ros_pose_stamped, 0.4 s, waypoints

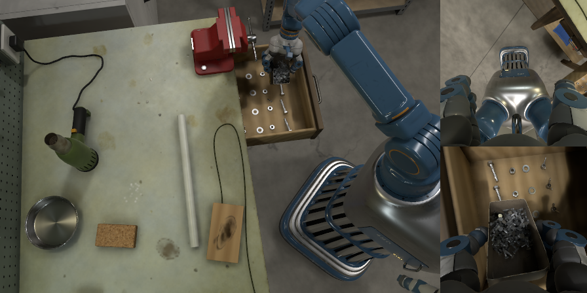R -108 -598 872, 43 19 -88, 51 -85 7, 62, tips 0 -45 116, 15 36 118, -15 43 118. L 310 -2 1225, 0 0 -100, 0 -100 0, 115, tips 0 72 116, 15 -71 117, -15 -71 117. Camera 463 -396 1944, -20 -17 -96, -61 79 -1
right_pose: {position: {x: -0.1077, y: -0.5984, z: 0.8716}, orientation: {x: -0.933, y: -0.268, z: -0.240, w: 0.031}}
right_gripper: {position: 0.0620}
right_thumb: {thumb_x: 0.0000, thumb_y: -0.0446, thumb_z: 0.1160}
right_index: {index_x: 0.0152, index_y: 0.0365, index_z: 0.1175}
right_middle: {middle_x: -0.0154, middle_y: 0.0435, middle_z: 0.1175}
left_pose: {position: {x: 0.3102, y: -0.0016, z: 1.2252}, orientation: {x: -1.000, y: 0.000, z: 0.000, w: 0.000}}
left_gripper: {position: 0.1146}
left_thumb: {thumb_x: 0.0000, thumb_y: 0.0720, thumb_z: 0.1156}
left_index: {index_x: 0.0152, index_y: -0.0706, index_z: 0.1173}
left_middle: {middle_x: -0.0152, middle_y: -0.0706, middle_z: 0.1173}

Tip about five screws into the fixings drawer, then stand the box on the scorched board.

right_pose: {position: {x: -0.0751, y: -0.5585, z: 0.9007}, orientation: {x: -0.899, y: -0.243, z: -0.354, w: 0.090}}
right_gripper: {position: 0.0470}
right_thumb: {thumb_x: 0.0000, thumb_y: -0.0206, thumb_z: 0.1090}
right_index: {index_x: 0.0146, index_y: 0.0149, index_z: 0.1103}
right_middle: {middle_x: -0.0150, middle_y: 0.0293, middle_z: 0.1148}
left_pose: {position: {x: 0.3098, y: -0.0014, z: 1.2253}, orientation: {x: -1.000, y: 0.000, z: 0.000, w: 0.000}}
